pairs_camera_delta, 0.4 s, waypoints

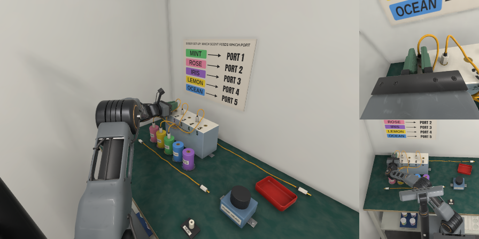R -30 -80 882, 77 -27 58, 64 34 -69, 13. Base. Camera 530, -2 -88 -47

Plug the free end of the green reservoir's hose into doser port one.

position x=+0 y=+9 z=+5 rotation rx=-0.2 ry=-0.1 rz=+0.2 grip=-12
